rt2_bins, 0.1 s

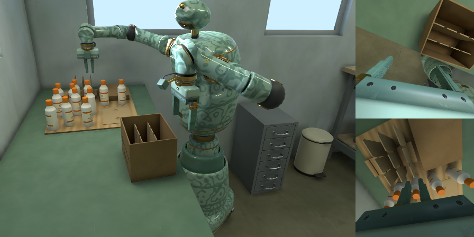R 539 -405 189, 0 1 -100, -96 27 0, 20. L 358 439 238, 0 0 -100, 0 -100 0, 110. Base. Camera 719 1154 617, -39 -82 -43, -91 41 4

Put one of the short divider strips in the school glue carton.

0 126 115 127 129 128 135 208 128 128 128 128 128 128 0 128 128 128
